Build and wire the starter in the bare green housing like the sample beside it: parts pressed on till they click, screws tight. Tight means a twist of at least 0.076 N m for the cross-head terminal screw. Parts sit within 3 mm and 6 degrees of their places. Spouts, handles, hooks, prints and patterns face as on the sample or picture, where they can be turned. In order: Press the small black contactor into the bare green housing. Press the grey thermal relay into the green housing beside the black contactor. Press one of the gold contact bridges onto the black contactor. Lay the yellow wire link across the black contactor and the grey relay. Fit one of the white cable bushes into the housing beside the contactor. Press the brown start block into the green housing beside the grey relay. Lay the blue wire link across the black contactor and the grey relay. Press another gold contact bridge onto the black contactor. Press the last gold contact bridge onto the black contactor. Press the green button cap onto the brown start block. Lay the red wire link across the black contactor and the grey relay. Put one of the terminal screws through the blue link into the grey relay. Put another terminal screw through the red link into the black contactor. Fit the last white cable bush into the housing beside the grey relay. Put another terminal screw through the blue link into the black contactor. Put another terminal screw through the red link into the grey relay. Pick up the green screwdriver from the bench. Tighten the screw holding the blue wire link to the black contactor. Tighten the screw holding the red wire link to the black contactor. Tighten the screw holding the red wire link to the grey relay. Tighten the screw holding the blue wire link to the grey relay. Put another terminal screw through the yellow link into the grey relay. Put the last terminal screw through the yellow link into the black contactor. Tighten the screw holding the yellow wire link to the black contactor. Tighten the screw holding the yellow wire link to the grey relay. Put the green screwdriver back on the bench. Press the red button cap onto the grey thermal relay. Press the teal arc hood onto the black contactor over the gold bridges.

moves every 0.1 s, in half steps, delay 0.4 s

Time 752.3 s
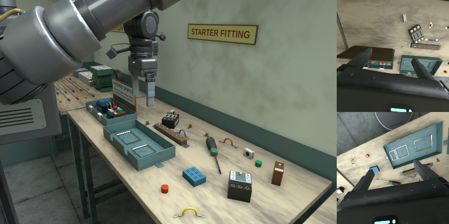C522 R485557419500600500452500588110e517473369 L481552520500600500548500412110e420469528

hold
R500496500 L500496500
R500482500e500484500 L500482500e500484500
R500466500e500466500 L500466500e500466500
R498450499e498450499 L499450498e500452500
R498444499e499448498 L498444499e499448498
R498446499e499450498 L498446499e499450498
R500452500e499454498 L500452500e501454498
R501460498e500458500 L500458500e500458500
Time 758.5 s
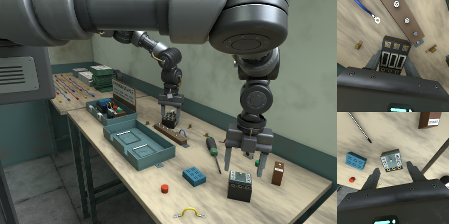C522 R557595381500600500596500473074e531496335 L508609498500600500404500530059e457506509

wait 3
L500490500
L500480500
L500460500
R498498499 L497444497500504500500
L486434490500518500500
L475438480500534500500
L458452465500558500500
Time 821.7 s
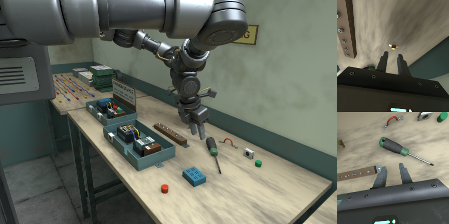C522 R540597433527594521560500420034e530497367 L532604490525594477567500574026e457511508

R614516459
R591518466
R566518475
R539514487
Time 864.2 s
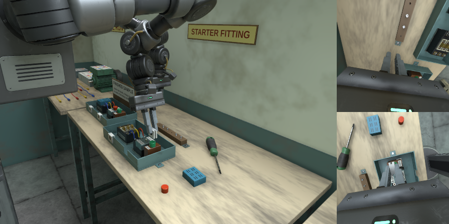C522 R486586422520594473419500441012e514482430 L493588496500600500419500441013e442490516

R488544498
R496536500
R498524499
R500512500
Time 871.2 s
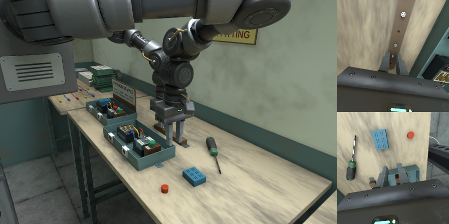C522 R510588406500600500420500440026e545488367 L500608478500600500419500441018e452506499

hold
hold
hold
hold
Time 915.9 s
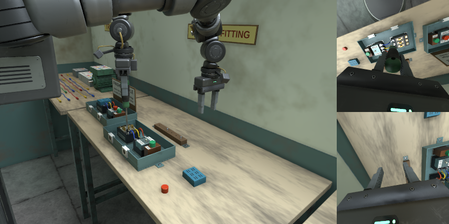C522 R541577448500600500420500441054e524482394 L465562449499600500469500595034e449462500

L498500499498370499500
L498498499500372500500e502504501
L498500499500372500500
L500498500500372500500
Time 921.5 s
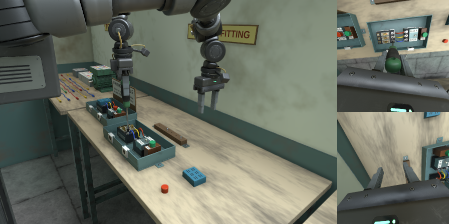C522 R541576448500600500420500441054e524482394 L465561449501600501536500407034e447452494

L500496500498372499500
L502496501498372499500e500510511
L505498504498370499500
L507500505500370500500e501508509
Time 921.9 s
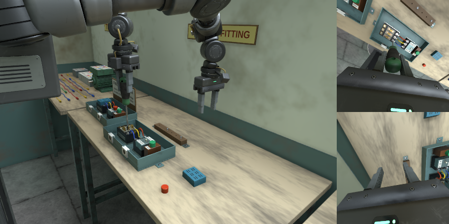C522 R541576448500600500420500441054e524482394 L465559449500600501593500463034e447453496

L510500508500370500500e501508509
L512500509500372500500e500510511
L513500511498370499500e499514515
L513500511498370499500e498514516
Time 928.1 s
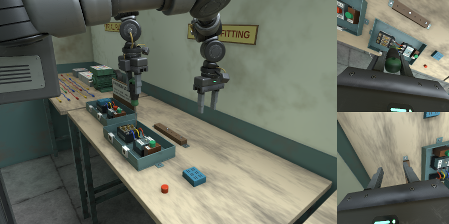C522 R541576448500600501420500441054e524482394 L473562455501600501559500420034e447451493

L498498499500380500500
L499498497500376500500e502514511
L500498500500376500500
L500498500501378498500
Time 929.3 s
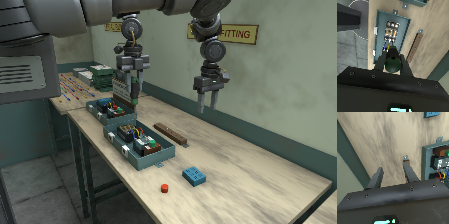C522 R541576448500600500420500441054e524482394 L473561455499600499566501575034e447457500

L500500500500376500500
L498500499500378500500e501514509
L498500499500378500500
L500498500500376500500
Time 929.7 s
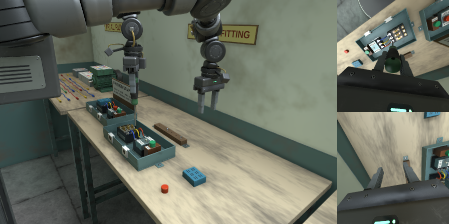C522 R541576448500600500420500441054e524482394 L473561455499600499487501599034e448460502

L500498500500376500500e502512507
L500500500500376500500
L498500499500376500500
L498500499500376500500e502512505
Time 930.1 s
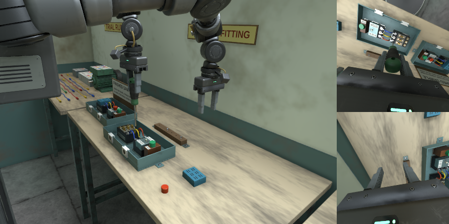C522 R541577448500600500420500441054e524482394 L473561455500600499418500557034e448464504

L498498499500376500500
L498500499500376500500
L498500499500376500500e502514505
L500500500498386499500
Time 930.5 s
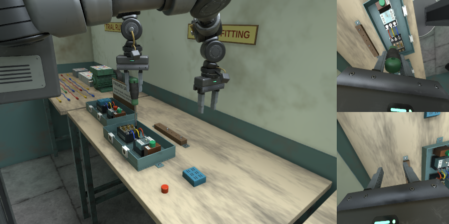C522 R541576448500600500420500441054e524482394 L473561455500600500403500476034e449466505

L500508500500424500500
L500516500
L500514500500494500500
hold
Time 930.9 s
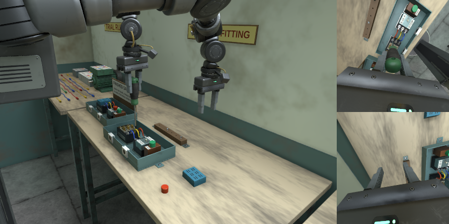C522 R541577448500600500420500441054e524482394 L472561455500600500454500411034e449469506

hold
hold
L500508500500550500500
L500508500500598500500e500492496
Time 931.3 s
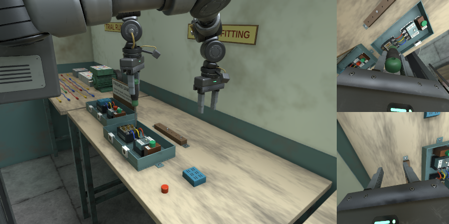C522 R541576448500600501420500441054e524482394 L473562455501600500476500403034e450470506

L500508500500626500500e498488493
L500508500500630500500e498488495
L500510500500630500500e500492496
L500510500499630502500e500490494
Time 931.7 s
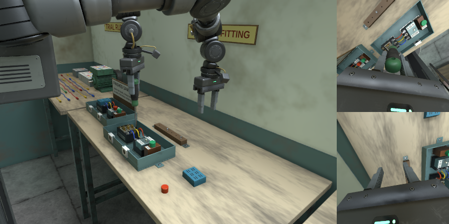C522 R541576448500600500420500441054e524482394 L473562455501600500458501409034e449470506

L500510500499630502500e500490494
L498510499499628502500e500492494
L498510499500630500500e500492494
L498510499499630502500e501492492
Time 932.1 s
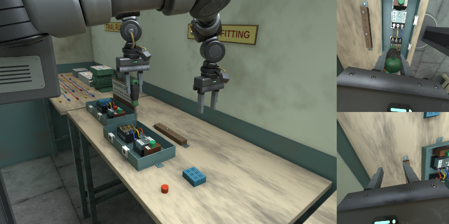C522 R541576448500600500420500441054e524482394 L473562455501600500404501473034e449466505

L498510499499630502500e501492492
L498510499499630502500e501492492
L498510499499632502500e501494492
L498510499499630502500e500490489
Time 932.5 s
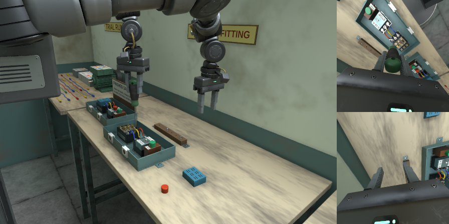C522 R541576448500600500420500441054e524482394 L473562455501600500417501556034e449463503

L498510499499628502500
L498510499499630502500
L498510499501630503500
L498510499501630503500e504490484
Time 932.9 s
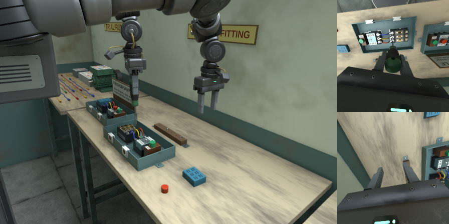C522 R541576448500600500420500441054e524482394 L473562455501600500490500599034e448460501

L498510499501630503500e502488484
L498510499501630503500e502488484
L497510501501630503500e501490485
L497510501499630502500e500490487
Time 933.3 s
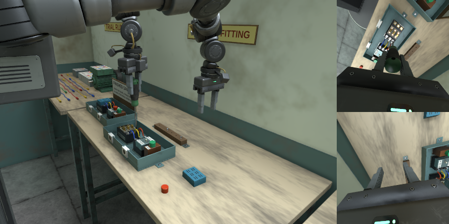C522 R541576448500600500420500441054e524482394 L473562455501600500569499572034e448457499

L497510501499630502500e500490487
L497510501501630503500e502490484
L499510502501630503500e502492484
L499508502501620503500e501492485
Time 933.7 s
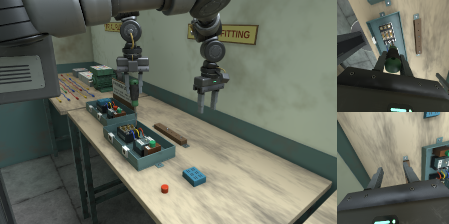C522 R541576448500600500420500441054e524482394 L473562455501600501600499494034e447453496

L499500502499564502500
L497494501499496502500
L498492499500434500500
L498492499500398500500
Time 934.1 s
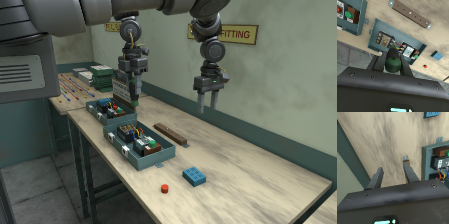C522 R541576448500600500420500441054e524482394 L473562455501600500560500420034e447450493

L500496500500382500500e502510507
L500498500500378500500
L500500500500378500500
L501500498498378499500
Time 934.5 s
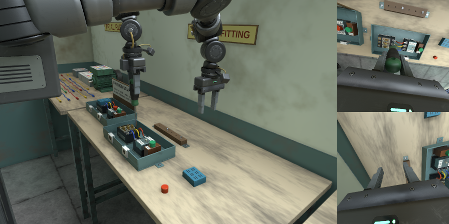C522 R541577448500600500420500441054e524482394 L472562455500600500568500426034e447451494

L500500500498378499500
L499500502500378500500e502514511
L500500500500378500500
L501498498500376500500
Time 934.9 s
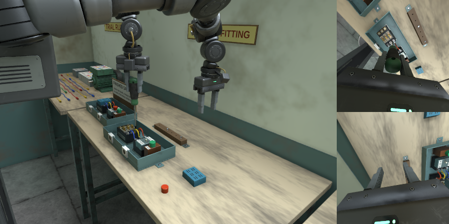C522 R541576448500600500420500441054e524482394 L472561455499600501600501500034e447454497

L501500498500376500500e502514511
L500500500500378500500
L499500502500380500500
L497498501500378500500
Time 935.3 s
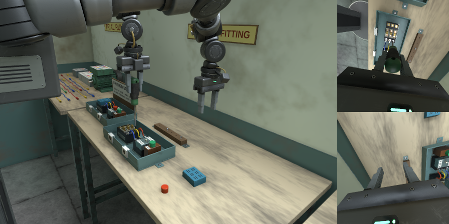C522 R541576448500600500420500441054e524482394 L473561455499600500567501574034e448457500

L498498499500378500500e502512507
L500500500500376500500
L500500500500376500500
L500500500500378500500e502514507
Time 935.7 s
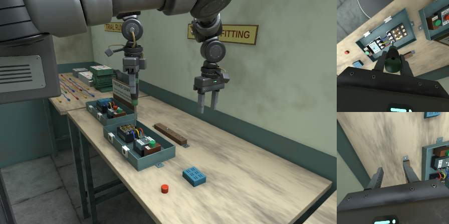C522 R541576448500600500420500441054e524482394 L473561455500600499490501599034e448460502

L500498500500378500500
L498500499500378500500
L498500499500376500500e502512507
L498500499500378500500
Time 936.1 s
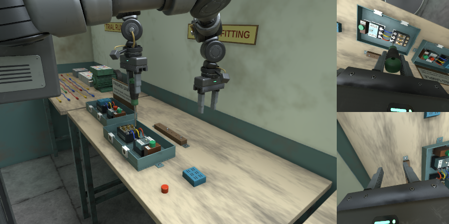C522 R541576448500600500420500441054e524482394 L473561455500600499419501559034e448463504

L500498500500378500500
L500498500500378500500
L500498500500376500500e502512505
L498500499498386499500
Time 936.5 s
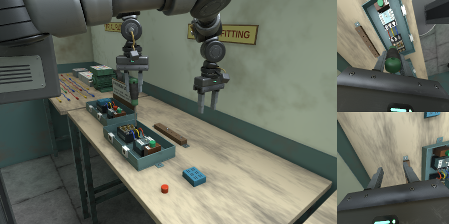C522 R541577448500600500420500441054e524482394 L473561455501600500402500480034e449466505

L498508499500422500500
L498516499500468500500
L500514500
hold
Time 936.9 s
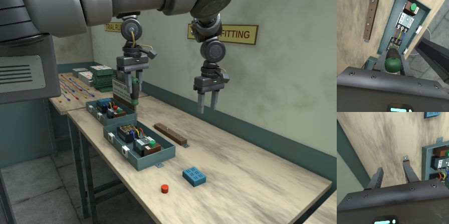C522 R541576448500600500420500441054e524482394 L473561455500600500449500414034e449469506

hold
hold
L500512500499550502500e501498496
L500512500499596502500e500492496
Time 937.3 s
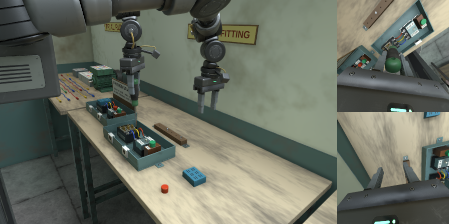C522 R541576448500600501420500441054e524482394 L472562455501600500471501404034e450470506

L500512500500626500500e499492497
L500512500500628500500e500494496
L500512500499630502500e500492494
L500512500499628502500e500494496
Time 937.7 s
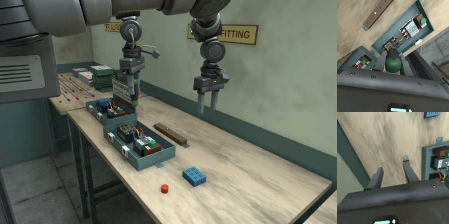C522 R541576448500600500420500441054e524482394 L473562455501600500453501412034e449469506

L500512500499630502500e501492492
L498512499499628502500
L498512499499628502500
L498512499499630502500
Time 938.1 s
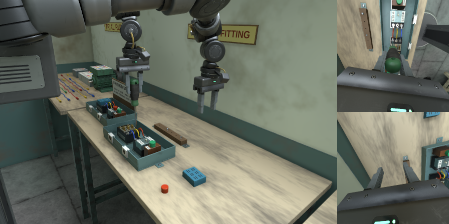C522 R541576448500600500420500441054e524482394 L473562455501600500403501477034e449466504

L498512499499630502500e501492492
L498512499499630502500e502490490
L498512499499630502500e502490490
L498512499499630502500e502492490
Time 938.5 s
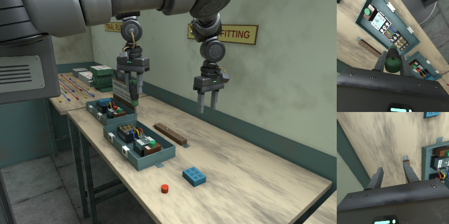C522 R541576448500600501420500441054e524482394 L473562455501600500419500558034e449463503

L498512499499630504500e500490487
L498512499499630504500
L498512499499630504500
L498512499499630502500
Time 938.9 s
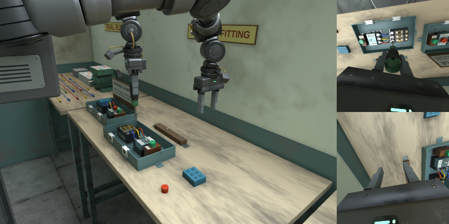C522 R541576448500600500420500441054e524482394 L473562455501600500492500600034e448459501

L497512501499630502500
L497512501499628502500e502490484
L497512501501630503500
L498512499501628503500
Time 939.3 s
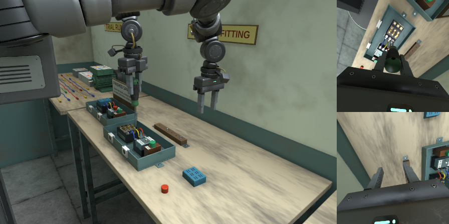C522 R541576448500600500420500441054e524482394 L473562455500600500571499571034e448456498

L498514499501628503500
L497514501501628503500e502492484
L497514501499630502500e502490484
L499512502499618502500
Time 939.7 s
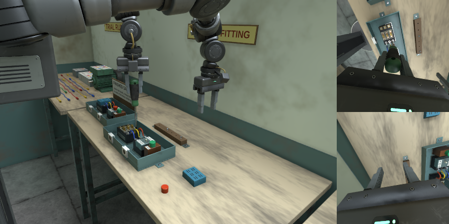C522 R541576448500600500420500441054e524482394 L473562455501600500600499492034e447453495

L499504502499562502500
L499496502499492502500
L500494500499430502500
L500494500500392500500
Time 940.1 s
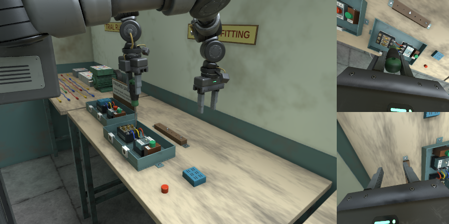C522 R541576448500600501420500441054e524482394 L472562455501600501559500419034e447450493

L498498499500374500500e502512511
L498498499500370500500
L500500500500368500500
L501500498500368500500
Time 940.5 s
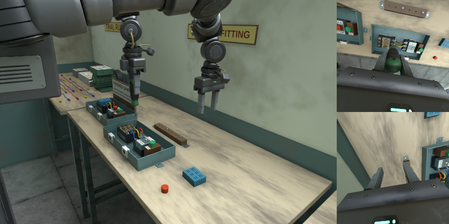C522 R541577448500600500420500441054e524482394 L473562455500600500569500427034e447451494

L500500500501368498500e501514513
L500500500501370498500
L500498500501368498500
L500498500498368499500e501514515
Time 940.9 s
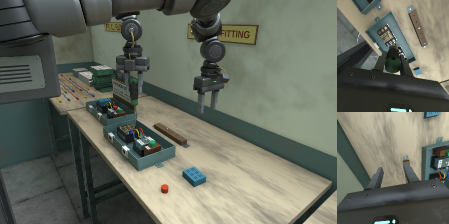C522 R541576448500600500420500441054e524482394 L473562455499600500600501508034e447454497

L500500500498370499500
L500500500500370500500
L500500500500368500500
L498500499500370500500e500514511
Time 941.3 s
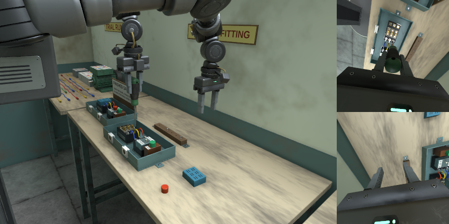C522 R541576448500600500420500441054e524482394 L473561455500600500556500583034e448457500

L497500501500370500500
L498500499500370500500
L500498500500368500500e503516510
L500498500500370500500
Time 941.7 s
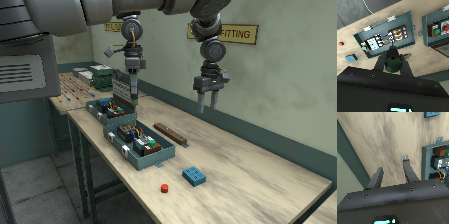C522 R541577448500600500420500441054e524482394 L473562455500600499470501595034e448461502

L500500500500368500500e502512507
L498500499500368500500
L500498500500368500500
L498498499500370500500e502512507
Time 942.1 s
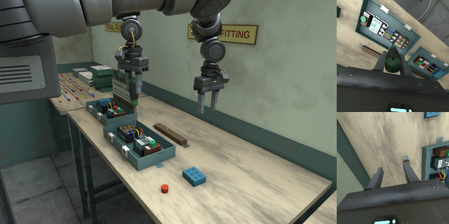C522 R541576448500600500420500441054e524482394 L473561455500600499407500537034e448464504

L498500499498368499500
L498502499500378500500
L500510500500418500500e504514501
L501516498500464500500
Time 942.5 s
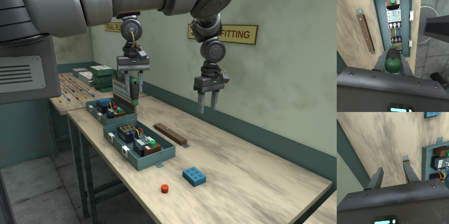C522 R541576448500600500420500441054e524482394 L473561455500600500413500450034e449467505

L498514499
L498510499500500500500
hold
hold
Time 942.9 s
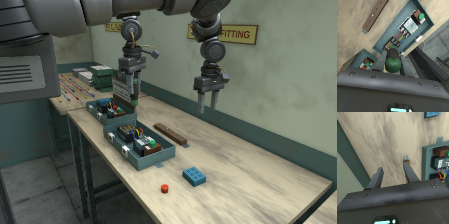C522 R541577448500600500420500441054e524482394 L473563455501600500465500406034e449469506

L500512500499548502500
L500512500499596502500
L500512500499624502500e501496498
L500512500499626502500e500490496
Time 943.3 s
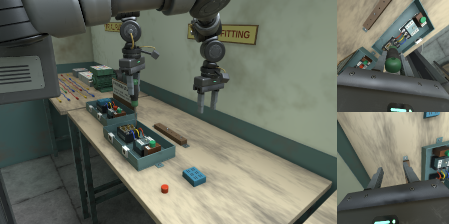C522 R541576448500600501420500441054e524482394 L472563455501600500466501406034e449469506

L500512500499628502500e500490494
L500512500500628500500e500492496
L498512499499628502500e501496496
L498512499499628502500e501492492
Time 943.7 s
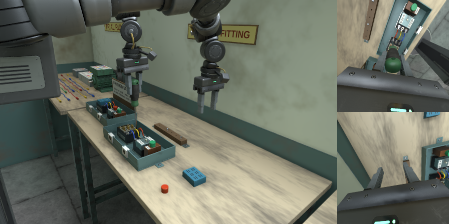C522 R541576448500600500420500441054e524482394 L473563455501600500419501442034e449467505

L500512500499628502500e500492494
L500514500499628502500e500494494
L498514499499628502500e502492490
L498514499499628502500
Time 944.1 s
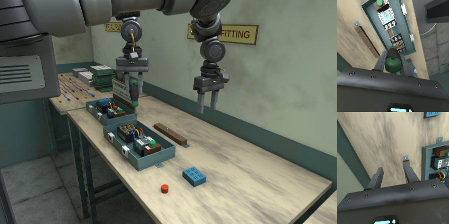C522 R541576448500600500420500441054e524482394 L473563455501600500403501523034e449464503

L498514499499628502500
L498514499499630502500
L498514499499628504500e502492488
L498514499499628504500
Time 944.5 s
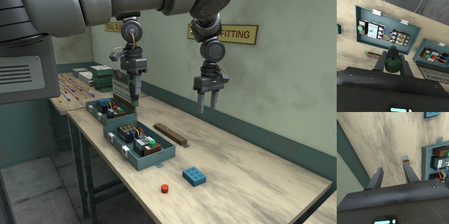C522 R541576448500600500420500441054e524482394 L473563455500600500453500588034e448461501

L497514501499630502500
L497514501499624502500
L497514501499598502500
L498514499499566502500e504498489
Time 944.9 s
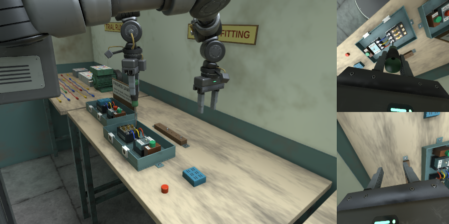C522 R541576448500600500420500441054e524482394 L473563455500600500536500593034e448458499

L502500501500494500500
hold
hold
hold
